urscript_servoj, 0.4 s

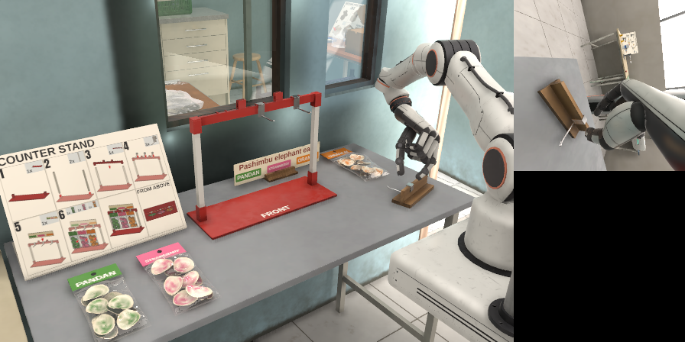R joints 29 66 50 -70 147 59, 523 -281 97, -22 53 -82, -93 -37 1, 12, tips 30 38 177, 29 94 178, 8 50 102, -13 47 96, -28 48 87. Torso joints 575. Base. Camera -327 810 722, 76 -49 -43, -54 -84 -1
servoj([0.5049, 1.1606, 0.8696, -1.2221, 2.5574, 1.0348])
rq_move(232)
set_thumb([0.030, 0.038, 0.177])
set_index([0.029, 0.094, 0.178])
set_middle([0.008, 0.050, 0.102])
set_ring([-0.013, 0.047, 0.096])
set_little([-0.028, 0.048, 0.087])
set_torso([0.575])
set_base([0.000, 0.000, 0.0000])

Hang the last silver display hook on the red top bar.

servoj([0.5199, 1.1705, 0.8622, -1.2185, 2.5771, 1.0384])
rq_move(233)
set_thumb([0.029, 0.039, 0.177])
set_middle([0.008, 0.051, 0.103])
set_ring([-0.013, 0.047, 0.095])
set_little([-0.026, 0.048, 0.088])
set_base([0.000, 0.000, -0.0001])
